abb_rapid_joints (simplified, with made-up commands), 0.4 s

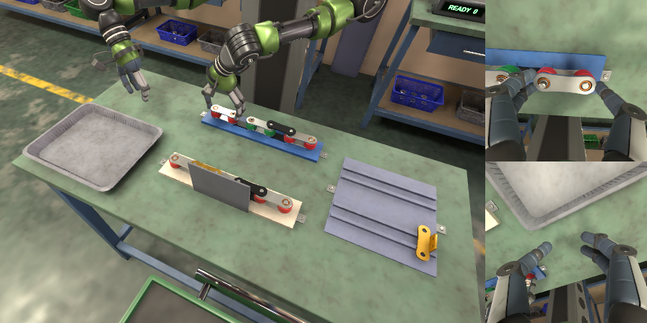R joints 47 -17 112 40 -102 84, 308 -361 959, 0 0 -100, -57 -82 0, 44, tips 0 -31 145, 12 30 147, -12 30 147. L joints -55 -6 91 33 -64 119, 259 -119 892, 1 3 -100, -29 -96 -3, 87, tips 0 52 145, 12 -52 147, -12 -52 146. Torso joints 816. Base. Camera 884 43 1439, -62 -9 -78, -18 98 2
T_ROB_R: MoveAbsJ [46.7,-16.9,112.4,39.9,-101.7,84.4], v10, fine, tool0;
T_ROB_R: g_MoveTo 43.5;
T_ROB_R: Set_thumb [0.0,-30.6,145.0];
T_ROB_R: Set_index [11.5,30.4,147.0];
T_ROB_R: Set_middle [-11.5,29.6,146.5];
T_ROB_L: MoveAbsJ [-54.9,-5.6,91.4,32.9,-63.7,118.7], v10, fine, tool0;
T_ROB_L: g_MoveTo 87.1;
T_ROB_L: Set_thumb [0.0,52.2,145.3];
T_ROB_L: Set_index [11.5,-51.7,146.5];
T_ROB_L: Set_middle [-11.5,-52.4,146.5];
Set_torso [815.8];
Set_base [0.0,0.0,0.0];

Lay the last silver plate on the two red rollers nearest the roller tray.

T_ROB_R: g_MoveTo 43.6;
T_ROB_R: Set_thumb [0.0,-30.7,145.0];
T_ROB_R: Set_index [11.5,30.5,146.9];
T_ROB_R: Set_middle [-11.5,29.7,146.5];
T_ROB_L: MoveAbsJ [-54.8,-5.7,92.1,32.7,-64.2,119.0], v10, fine, tool0;
T_ROB_L: g_MoveTo 92.7;
T_ROB_L: Set_thumb [0.0,56.0,145.1];
T_ROB_L: Set_index [11.5,-55.3,146.5];
T_ROB_L: Set_middle [-11.5,-56.0,146.5];
Set_base [-0.1,-0.1,0.0];
